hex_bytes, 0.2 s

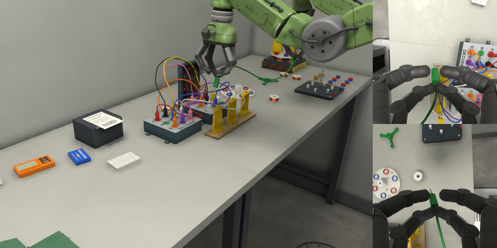R 401 324 1267, 15 92 37, 76 14 -64, 12, tips 18 -14 131, 18 14 130, -18 6 145, -18 -6 143. L 85 315 982, -7 100 -5, -81 -3 58, 12, tips 18 14 131, 18 -14 130, -18 -5 143, -18 8 145. Base. Camera 560, 0 43 90, 100 0 0

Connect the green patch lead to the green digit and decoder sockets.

80074F78678D67D8E1E878008008008008008008008008008008008008448727D37F774D797E7B800800800800800800800800800800800800800800800
